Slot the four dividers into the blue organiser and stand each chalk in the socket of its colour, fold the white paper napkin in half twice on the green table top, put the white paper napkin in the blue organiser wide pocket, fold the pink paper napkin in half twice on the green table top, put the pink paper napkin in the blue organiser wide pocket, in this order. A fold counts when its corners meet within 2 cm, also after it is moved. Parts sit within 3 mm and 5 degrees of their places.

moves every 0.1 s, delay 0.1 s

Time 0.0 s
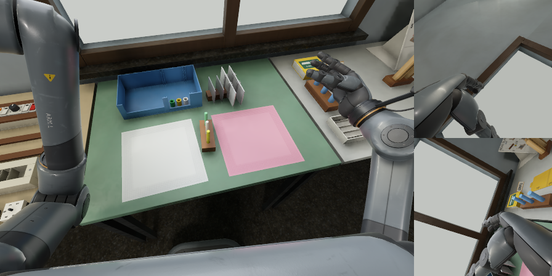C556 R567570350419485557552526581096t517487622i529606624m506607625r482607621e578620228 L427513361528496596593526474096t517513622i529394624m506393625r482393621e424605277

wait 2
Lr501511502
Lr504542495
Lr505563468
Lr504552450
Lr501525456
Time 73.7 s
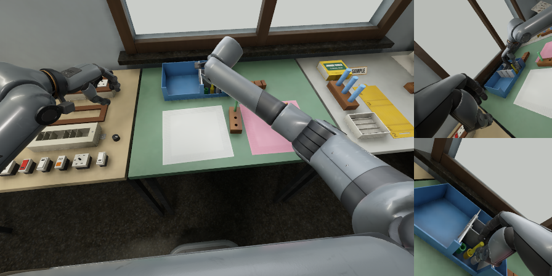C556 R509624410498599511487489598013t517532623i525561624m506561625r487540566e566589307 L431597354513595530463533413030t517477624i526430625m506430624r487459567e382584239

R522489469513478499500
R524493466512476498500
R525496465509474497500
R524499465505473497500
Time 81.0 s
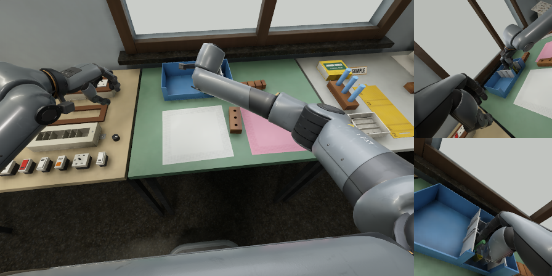C556 R502627411499599513509487599000t516539623i524558625m506550622r486542557e562581312 L431597354513595530463533413030t517477624i526430625m506430624r487459567e381584239

hold
Rt503507498i499492498
Rt501502499i500497499
Rt500499500i500501500m500501500
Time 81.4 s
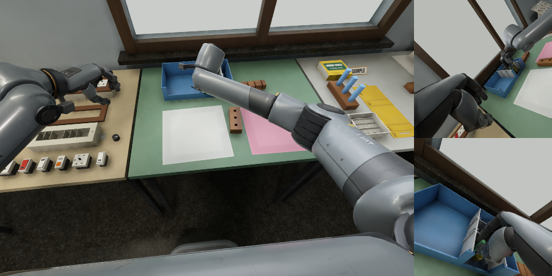C556 R502627411499599513509487599000t517539623i524558625m506550622r486542557e562581312 L431597354513595530463533413030t517477624i526430625m506430624r487459567e381584239

Rt500499500m500502500
Rt500499500i500502500m500503500
Rt500498500i500502500m500503501
Rt500497500i500504500m500504501
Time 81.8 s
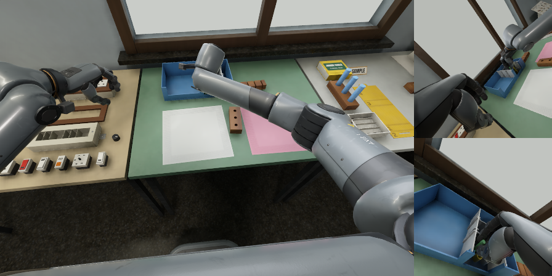C556 R502627411499599513509487599003t516537623i525560625m506552622r487542557e562581312 L431597354513595530463533413030t517477624i526430625m506430624r487459567e381584239

Ri500503500m500503500
Rt500498500i500500499m500506501r500499504
Rt500498500m500506501r500499505
Ri500499500m500505502r500500506
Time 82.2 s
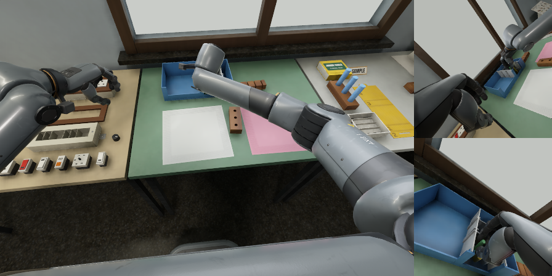C556 R502627411499599513509487599009t516534623i525562624m506557623r487542559e562581312 L431597354513595530463533413030t517477624i526430625m506430624r487459567e381584239

Rm500503501r500499506
R500498500t501499501r500499505
R500490500
R500481499
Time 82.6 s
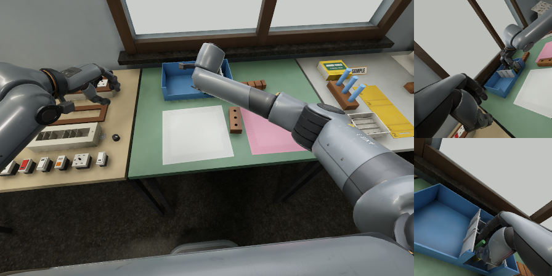C556 R502627411499599513509487599013t517533623i525562625m506561624r487540566e562581312 L431597354513595530463533413030t517477624i526430625m506430624r487459567e381584239

R499476493
R497476486
R496481479
R496487478e513500498
